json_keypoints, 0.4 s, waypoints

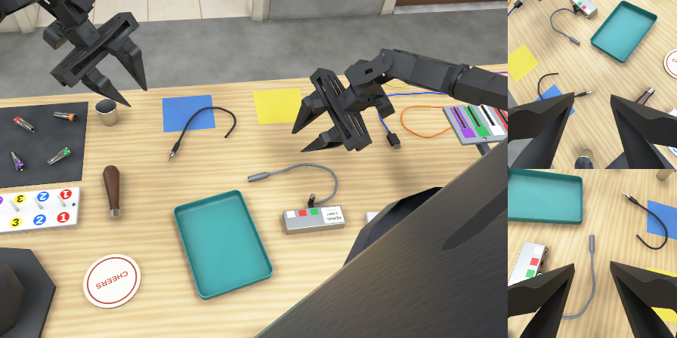R 356 -28 968, -7 53 -84, 89 41 18, 38. L 373 267 1037, -14 -47 -87, -84 52 -15, 39. Camera -139 69 1561, 58 -2 -81, 4 -100 5
{"right": {"points": [364.3, -91.9, 1069.0, 329.9, -40.1, 962.3, 381.8, -16.4, 972.9]}, "left": {"points": [389.5, 323.2, 1141.5, 348.4, 282.0, 1032.5, 397.4, 251.3, 1041.3]}}

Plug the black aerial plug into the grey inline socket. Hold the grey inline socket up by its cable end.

{"right": {"points": [370.8, -74.6, 1041.3, 336.9, -28.1, 932.1, 388.8, -3.9, 941.7]}, "left": {"points": [418.0, 308.8, 1104.5, 383.2, 278.9, 989.8, 415.3, 233.1, 1007.0]}}
